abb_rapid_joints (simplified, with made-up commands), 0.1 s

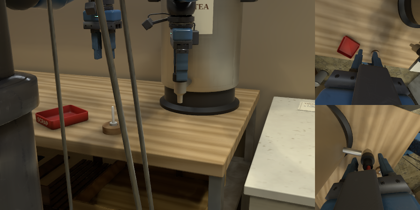R joints -22 35 52 0 -87 88, 592 -5 143, 0 0 -100, -91 -41 0, 62. L joints 0 22 81 0 -103 0, 568 212 186, 0 -1 -100, 0 -100 1, 30. Torso joints 830. Base. Camera -345 -303 357, 89 35 -30, 36 -93 -1
T_ROB_R: MoveAbsJ [-22.3,34.8,52.5,0.1,-87.2,88.4], v10, fine, tool0;
T_ROB_R: g_MoveTo 62.0;
T_ROB_L: MoveAbsJ [-0.2,22.1,81.1,0.3,-103.3,0.4], v10, fine, tool0;
T_ROB_L: g_MoveTo 30.2;
Set_torso [830.4];
Set_base [0.0,0.0,0.0];

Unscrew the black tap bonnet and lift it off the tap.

T_ROB_R: MoveAbsJ [-22.3,34.8,52.6,0.1,-87.3,88.4], v10, fine, tool0;
T_ROB_R: g_MoveTo 22.0;
Set_base [0.0,-0.1,0.0];
